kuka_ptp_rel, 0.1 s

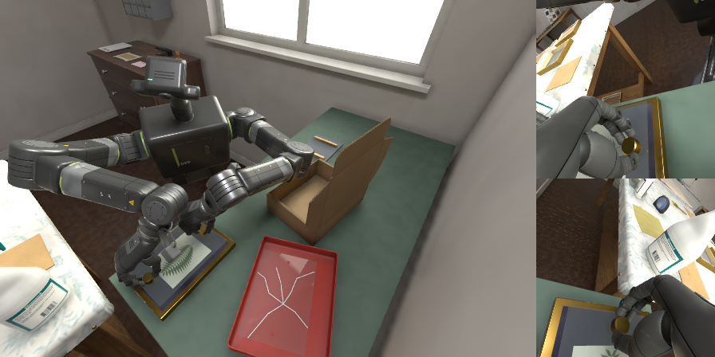R joints 142 22 -118 87 98 -108 138, 569 -200 33, 0 0 -100, 9 -100 0, 18, tips 15 30 124, 24 62 126, 6 63 125, -10 43 56, -22 42 51. L joints 110 14 -72 79 121 -89 -55, 483 -46 32, -1 0 -100, 57 82 0, 17, tips 15 -30 124, 24 -62 126, 5 -62 125, -10 -42 56, -22 -42 51. Torso joints 107. Base. Camera 934 -32 605, -67 28 -68, 40 92 -1

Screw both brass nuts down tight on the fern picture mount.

R: PTP_REL {A1 1.14, A2 1.45, A3 -0.34, A4 3.26, A5 -2.26, A6 3.00, A7 -4.77}
R: GRIP(18.5)
R: SET_thumb({thumb_x 1.0, thumb_y -1.1, thumb_z -0.1})
R: SET_index({index_x -0.1, index_y 1.1, index_z 1.0})
R: SET_middle({middle_x 0.0, middle_y 2.1, middle_z 0.1})
L: PTP_REL {A1 0.32, A2 2.04, A3 -0.68, A4 3.31, A5 -1.78, A6 4.22, A7 6.74}
L: GRIP(17.6)
L: SET_thumb({thumb_x -0.2, thumb_y 2.3, thumb_z 0.1})
